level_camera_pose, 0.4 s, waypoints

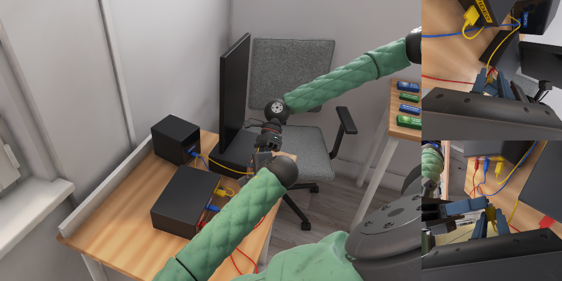R 154 731 756, -33 62 -71, -24 67 70, 20. L 128 721 738, -25 67 71, -10 -74 66, 24. Base. Camera 1596, -1 63 78, 100 1 0
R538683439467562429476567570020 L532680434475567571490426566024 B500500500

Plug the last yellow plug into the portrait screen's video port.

R541684439465568435480562576000 L536669422
